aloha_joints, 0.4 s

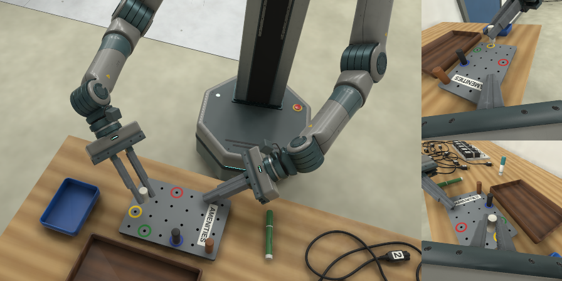R joints 47 26 -22 59 -104 59 -51, 864 -254 75, 58 61 -55, 72 -69 0, 19. L joints 51 3 -41 48 -100 48 -59, 816 -108 27, 34 -80 -50, -92 -39 0, 0. Torso joints 767. Camera 1276 -57 913, -58 -7 -81, -17 98 4
[0.897, 0.044, -0.721, 0.836, -1.742, 0.841, -1.024, 0.00, 0.822, 0.449, -0.389, 1.023, -1.823, 1.024, -0.894, 0.15, 0.767]

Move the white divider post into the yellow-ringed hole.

[0.902, 0.029, -0.731, 0.789, -1.754, 0.839, -1.032, 0.00, 0.830, 0.440, -0.389, 0.959, -1.865, 0.942, -0.867, 0.00, 0.766]
